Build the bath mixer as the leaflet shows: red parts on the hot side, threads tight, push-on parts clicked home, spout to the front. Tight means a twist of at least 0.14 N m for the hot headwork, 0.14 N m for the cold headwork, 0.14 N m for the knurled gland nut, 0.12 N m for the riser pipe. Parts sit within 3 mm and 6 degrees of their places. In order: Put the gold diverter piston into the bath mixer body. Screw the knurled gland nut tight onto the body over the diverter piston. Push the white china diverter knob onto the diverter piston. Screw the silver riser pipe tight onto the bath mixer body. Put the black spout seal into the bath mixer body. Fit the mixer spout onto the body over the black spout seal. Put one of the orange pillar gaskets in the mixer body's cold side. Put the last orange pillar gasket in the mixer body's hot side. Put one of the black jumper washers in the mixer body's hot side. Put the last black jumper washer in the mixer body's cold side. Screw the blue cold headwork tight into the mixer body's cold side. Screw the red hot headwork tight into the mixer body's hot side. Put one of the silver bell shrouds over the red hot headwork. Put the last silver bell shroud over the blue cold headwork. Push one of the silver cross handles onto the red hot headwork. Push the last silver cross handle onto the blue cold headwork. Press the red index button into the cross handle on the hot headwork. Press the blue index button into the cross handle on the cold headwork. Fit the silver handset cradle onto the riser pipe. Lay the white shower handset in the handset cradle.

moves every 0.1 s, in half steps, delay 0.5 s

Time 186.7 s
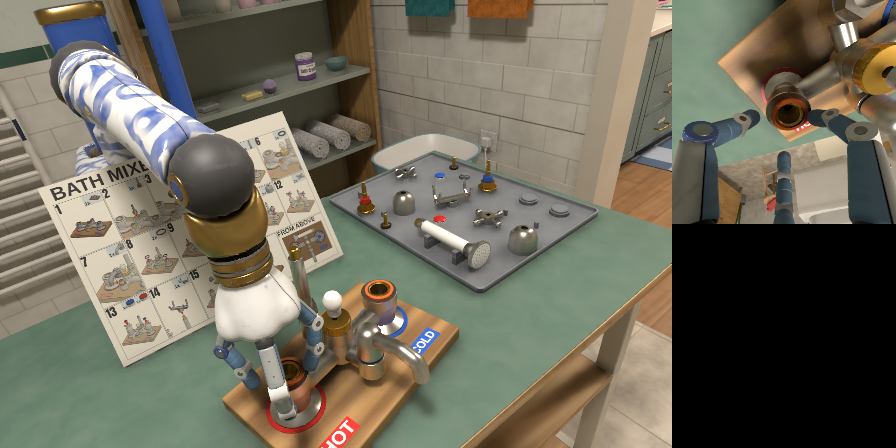C531 R469600330506599490596491473062t500461647i534520647m466520647e413523398

R500474500i499497499
R502444502t500503500i500498499m502498500
R515418513t500508500m507496500
R534410528t500512500i501501500m511494500
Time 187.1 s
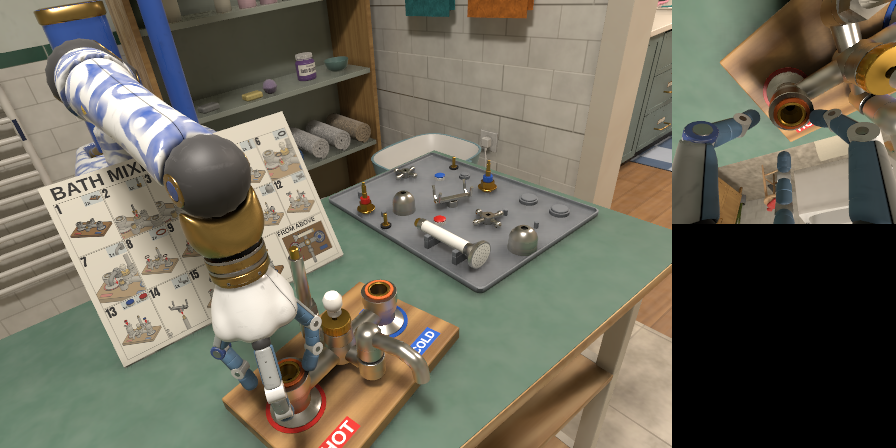C531 R468600330507599490596491473064t500461647i535521647m466520647e412523397

R559430547502500502500t500512500m511494500
R579460563t500512500m511494500
R589490573502500502500t500503499i493496499m505497498
R590508579502500502500t500512495i479488494m516491492
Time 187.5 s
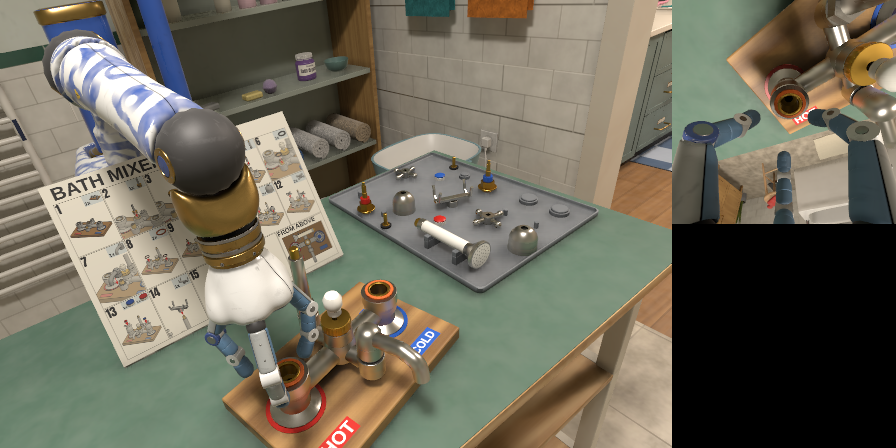C531 R468592330506599490596491473061t500462647i534519646m467519647e412520398

R577518586t500503500i497498500m503498500
R567520594502500502500i498499501m500500502
R552518604504500501500i499500503e508474521
R543518609i492496501
